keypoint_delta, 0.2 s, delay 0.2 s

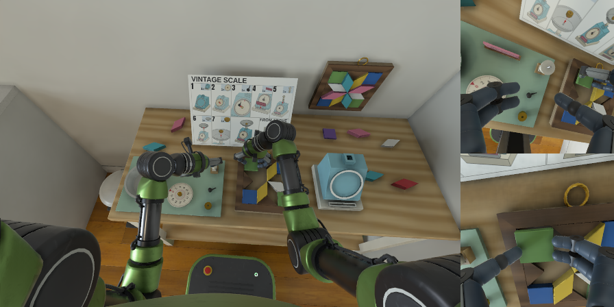R 89 778 416, 0 100 1, 100 0 -7, 41, tips 0 -30 129, 12 29 131, -12 29 131. L -93 679 350, 13 92 36, 96 -20 17, 48, tips 0 33 130, 12 -32 131, -12 -32 131. Base. Camera 1621, 0 86 51, 100 0 0

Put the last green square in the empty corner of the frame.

R500512501515501497486501499t500511495i500492497m500492497 L500500500504499501495501499t500500500i500500500m500500500 B500500500
